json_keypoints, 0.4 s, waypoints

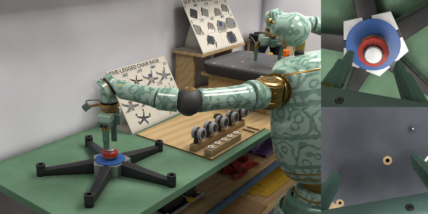R 477 -330 274, 18 -15 -97, -64 -77 0, 110. L 504 652 114, 1 0 -100, 48 -88 1, 63. Base. Camera -673 1587 758, 66 -67 -32, -71 -70 0
{"right": {"points": [455.4, -312.1, 390.8, 518.3, -279.6, 274.2, 435.2, -379.6, 273.9]}, "left": {"points": [502.7, 651.9, 234.5, 524.0, 615.0, 114.8, 484.4, 688.1, 114.1]}, "base": [0.0, 0.0, 0.000]}

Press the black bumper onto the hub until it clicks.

{"right": {"points": [455.7, -312.2, 390.4, 518.5, -279.6, 273.7, 435.4, -379.6, 273.4]}, "left": {"points": [514.7, 568.0, 264.2, 532.5, 529.2, 144.6, 499.3, 605.4, 143.8]}, "base": [0.0, -0.2, 0.000]}
